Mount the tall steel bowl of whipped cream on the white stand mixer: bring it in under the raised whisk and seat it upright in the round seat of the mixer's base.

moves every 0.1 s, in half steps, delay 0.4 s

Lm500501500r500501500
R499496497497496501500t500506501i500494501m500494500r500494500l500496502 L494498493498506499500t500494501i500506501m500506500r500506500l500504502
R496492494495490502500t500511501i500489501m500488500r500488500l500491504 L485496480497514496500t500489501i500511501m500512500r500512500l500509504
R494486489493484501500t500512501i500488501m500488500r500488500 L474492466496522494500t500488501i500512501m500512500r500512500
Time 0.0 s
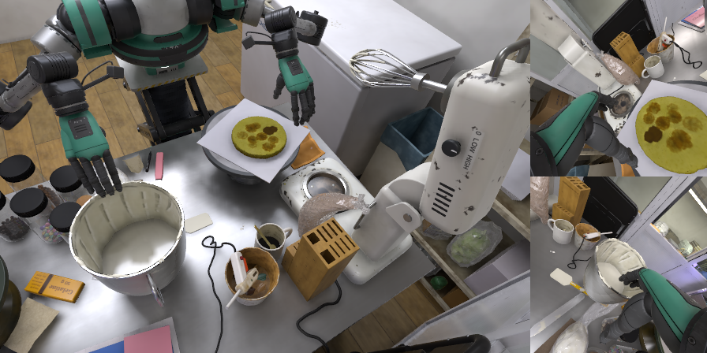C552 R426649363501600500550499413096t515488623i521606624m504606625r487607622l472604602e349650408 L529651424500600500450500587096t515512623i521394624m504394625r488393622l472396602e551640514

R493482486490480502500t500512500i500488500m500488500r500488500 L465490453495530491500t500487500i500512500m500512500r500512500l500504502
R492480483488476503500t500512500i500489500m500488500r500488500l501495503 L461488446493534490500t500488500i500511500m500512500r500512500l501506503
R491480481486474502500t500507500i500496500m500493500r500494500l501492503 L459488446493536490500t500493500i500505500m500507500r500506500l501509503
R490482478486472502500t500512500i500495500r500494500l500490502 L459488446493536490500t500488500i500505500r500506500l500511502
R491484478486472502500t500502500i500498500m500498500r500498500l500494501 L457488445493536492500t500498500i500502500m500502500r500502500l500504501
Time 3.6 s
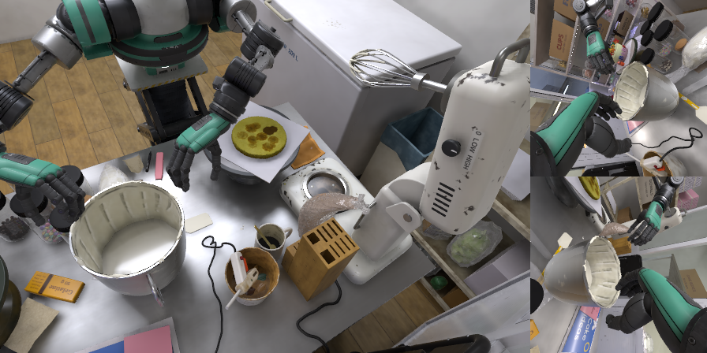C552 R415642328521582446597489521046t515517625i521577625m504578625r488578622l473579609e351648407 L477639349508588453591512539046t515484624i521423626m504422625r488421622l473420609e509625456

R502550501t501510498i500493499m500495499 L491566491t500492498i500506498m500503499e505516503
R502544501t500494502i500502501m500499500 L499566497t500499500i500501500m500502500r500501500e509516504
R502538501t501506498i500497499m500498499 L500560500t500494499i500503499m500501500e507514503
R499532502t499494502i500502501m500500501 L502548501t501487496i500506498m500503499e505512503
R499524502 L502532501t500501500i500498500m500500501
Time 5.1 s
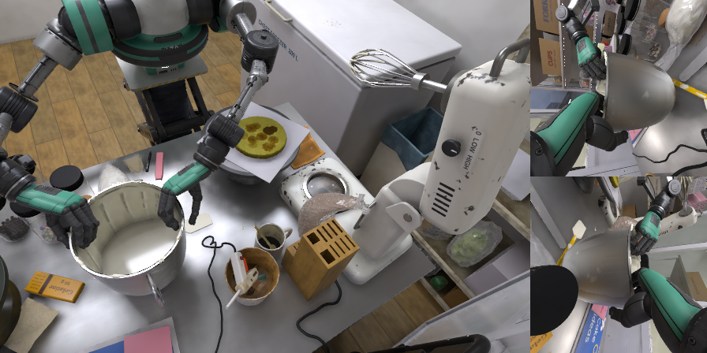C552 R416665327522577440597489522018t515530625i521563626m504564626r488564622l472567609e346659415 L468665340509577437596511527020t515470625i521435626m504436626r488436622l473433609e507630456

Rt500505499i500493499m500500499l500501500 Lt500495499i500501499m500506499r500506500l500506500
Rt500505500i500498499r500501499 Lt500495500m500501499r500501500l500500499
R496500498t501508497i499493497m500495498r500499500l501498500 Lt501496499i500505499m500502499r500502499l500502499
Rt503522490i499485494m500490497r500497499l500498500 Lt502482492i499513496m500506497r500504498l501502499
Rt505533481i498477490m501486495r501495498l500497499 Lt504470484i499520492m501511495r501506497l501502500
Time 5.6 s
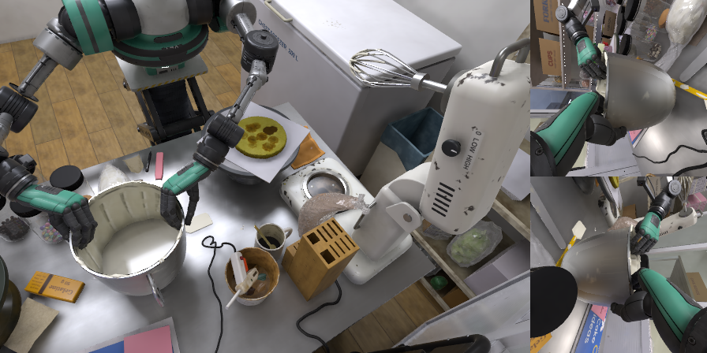C552 R417664327523577440597489522003t515539625i521555626m504557626r487560622l472560609e346659415 L468665340509577437596511527003t515462625i521444626m504444626r488443622l472441610e507630456

Rt505534479i498477488m501487493r501495498l500497499 Lt505464479i498522489m501512494r501507497l501502500
Rt505534479i497476488m501487493
R496498498t505534480 L502496501500498500500i502522489r501505498l499503499
R496488498i498477489m501487494 L504488502i499522489
R496474500 L504476502
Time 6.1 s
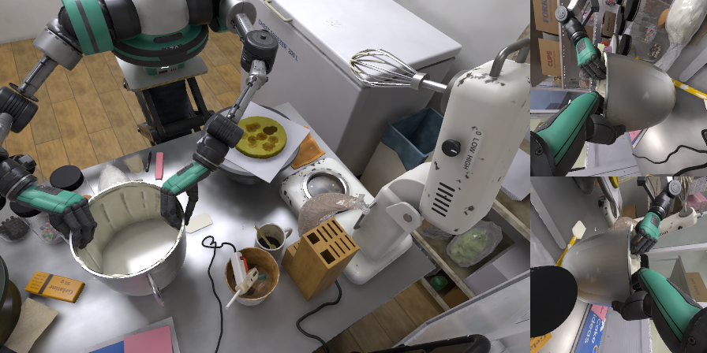C552 R417664327523577440597489522000t515543623i522554626m504557626r488559621l472560609e346659415 L468665340509577437596511527000t515458624i517446625m504446625r488445621l473442609e507630456

R496458500 L504458502
R496440503 L505442504
R500430513 L507430514
R504428520 L511428523
R508432526498500499500 L515430529497496501500e539462520
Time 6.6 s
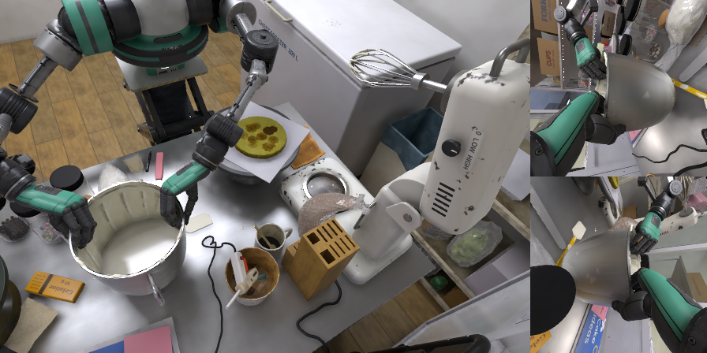C552 R417663326522578441597489523000t515543623i522554626m504556626r488559621l472560609e346658414 L467664340509578438596510527000t516458623i520446625m505446625r488445621l473443609e507630456

R511436529 L517438534
R510444531498500499500 L517444534
R506454525 L514454531
R501468516 L509468519499496502500
hold
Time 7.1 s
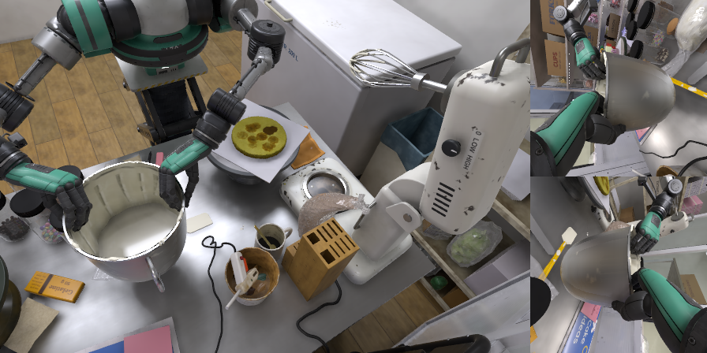C552 R418649330523578441597490524000t515543623i522554626m504556626r488559621l472560609e347654411 L469650344510577437596510528000t516458623i520446625m505446625r488445621l473443609e511623458

hold
hold
R507480510499500497500t505534480m500486493l501497499 L514480513
R518470522499498497500 L525472527497496501500
R529462531496498498500 L535462538497494501500t503466480i499523489r500504498l498502500
